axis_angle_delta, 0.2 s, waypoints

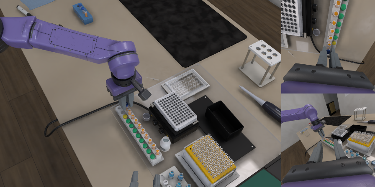R 477 -120 214, 56 79 -24, 78 -60 -17, 37. L 584 162 85, 0 0 -100, -100 1 0, 13. Camera 361 -298 806, 31 52 -80, 85 -53 -1

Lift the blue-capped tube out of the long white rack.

right position: 4.0 1.9 -3.9; rotation: -0.90 0.31 0.30 11.8; gripper: 2.8
left position: 0.0 0.0 3.6; rotation: -0.66 -0.75 -0.03 0.7; gripper: 0.8
